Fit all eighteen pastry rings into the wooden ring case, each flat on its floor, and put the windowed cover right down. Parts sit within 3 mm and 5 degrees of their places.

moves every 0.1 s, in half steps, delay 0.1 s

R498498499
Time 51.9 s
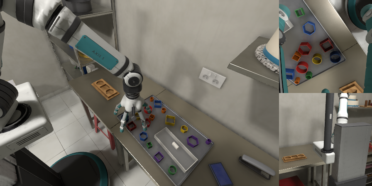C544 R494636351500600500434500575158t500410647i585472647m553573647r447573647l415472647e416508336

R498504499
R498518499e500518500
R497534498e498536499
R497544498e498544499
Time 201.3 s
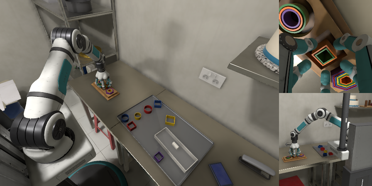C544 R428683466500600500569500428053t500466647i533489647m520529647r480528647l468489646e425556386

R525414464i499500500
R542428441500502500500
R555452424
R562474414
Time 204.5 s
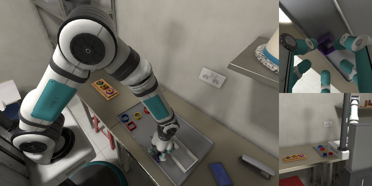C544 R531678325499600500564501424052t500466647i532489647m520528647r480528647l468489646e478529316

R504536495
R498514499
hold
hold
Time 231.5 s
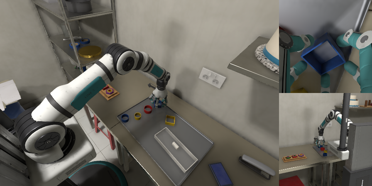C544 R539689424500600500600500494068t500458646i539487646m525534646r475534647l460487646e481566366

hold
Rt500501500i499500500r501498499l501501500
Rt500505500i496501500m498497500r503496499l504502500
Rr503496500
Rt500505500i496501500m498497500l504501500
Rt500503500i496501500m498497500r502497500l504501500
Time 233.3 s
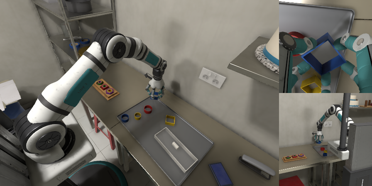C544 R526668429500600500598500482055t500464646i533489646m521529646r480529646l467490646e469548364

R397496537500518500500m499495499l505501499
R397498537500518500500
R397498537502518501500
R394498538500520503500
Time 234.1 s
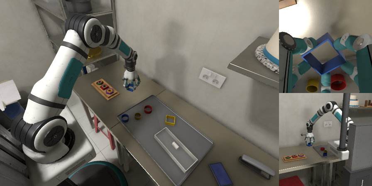C544 R481667447500600500589499455055t500464646i533489646m521529646r480529646l467490646e448542372

R395498536502518501500
R397498537500520500500
R396496539500520500500
R396498539502518501500
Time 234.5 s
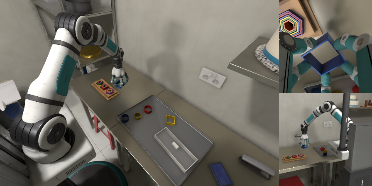C544 R458667455501600500582499442055t500464646i533489646m521529646r480529646l467490646e437543376

R397502537502518501500
R399512534500518503500
R412534531499518502500
R431552525500516500500
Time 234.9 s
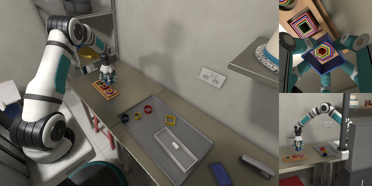C544 R436669464500600500573500432055t500464646i533489646m521529646r480529646l467490646e427549382

R458554513502510501500
R482544504
R497524498
hold
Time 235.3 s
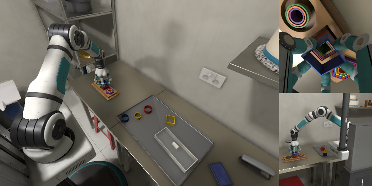C544 R428681467500600499569500427055t500464646i533489646m521529646r480529646l467490646e425556386

hold
hold
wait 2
R502496497
Rt500506498i493501498m500495499r501494499
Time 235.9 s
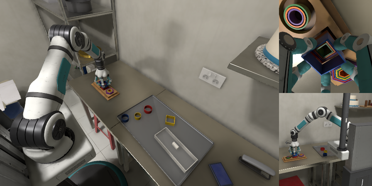C544 R428681467500600500569500427055t500464646i533489646m521529646r480529646l467490646e425555386

hold
hold
hold
R500498497501502498500
R498500496
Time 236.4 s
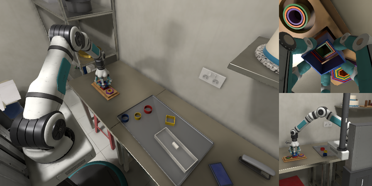C544 R428681467500600500569500427055t500464646i532489646m521529646r480529646l467490646e425555386

R498500496
R500502497
R500506497
R500508497500498500500
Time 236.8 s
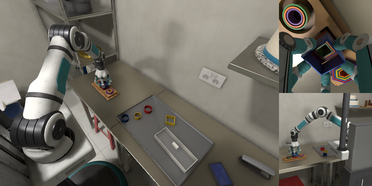C544 R428682467500600500568500427055t500464646i532489646m521529646r480529646l467490646e425556386

R500508497
R500508497500498500500
R500508497
R501508498
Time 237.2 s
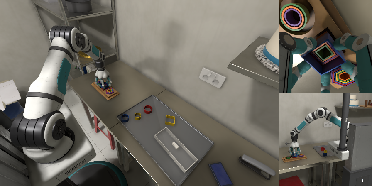C544 R428684467500600500569500428055t500464646i532489646m521529646r480529646l467490646e425557387

R501508498
R500506497
R500506497
R500508497
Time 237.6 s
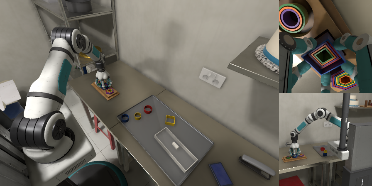C544 R428686467500600500569500428055t500464646i532489646m521529646r480529646l467490646e425559387

R500508497
R500506497
R500504497
hold
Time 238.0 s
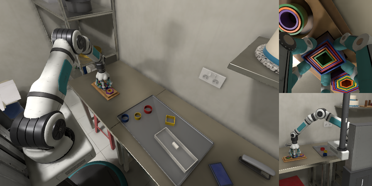C544 R428688467500600500569500428055t500464646i532489646m521529646r480529646l467490646e425560388

hold
Rt500505498i495501498m499497499r501495498l504501498
Rt500502500i498501500m500499500r500498500l501500500
Rt500499500i501500500m501500500r500501500l499500500
Rm501501500
Rt500499500r499501500l499500500
Rt500499500i501499500m501501500
Rt500497500i503499500m502502500r497503500l497499500
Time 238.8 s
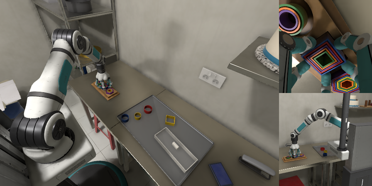C544 R428688467500600500569500428059t500462647i534489646m522530646r479530646l466489646e425560388

Rt500493500i507498500m504505500r494506500l493497500
Rt500492500i508498500m504506500r494508500l492497500
Rt500495500r495506500
hold
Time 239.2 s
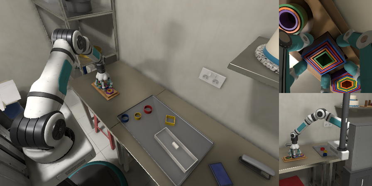C544 R428688467500600500569500428074t500454647i542487646m526536646r473537646l459487646e425560388

Rr498502500
Rr499500500
Rr501499500
R500494497
R501480496
R504460495
R512432491500496500500
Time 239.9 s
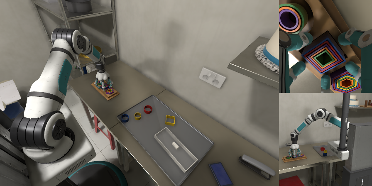C544 R428686467500600500569500428075t500454647i543486646m526537646r473537646l457486646e425557387

R525414484500494500500
R548420466500492500500
R570440453500490500500
R585464447500488500500
